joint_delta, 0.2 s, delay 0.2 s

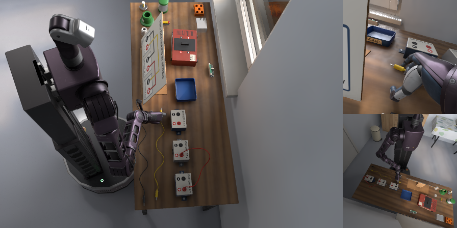R joints -5 35 -54 110 153 57 -66, 336 -81 6, 22 42 -88, 87 -49 -2, 39, tips 13 4 97, 12 75 97, 6 37 62, -8 34 55, -18 32 50. Torso joints 727. Base. Camera 57 -622 1503, 22 31 -92, 90 -43 7

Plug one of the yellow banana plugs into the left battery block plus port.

R509498501487507492499493t500505494i500495494m499500500r500499501l500500500 B500500500
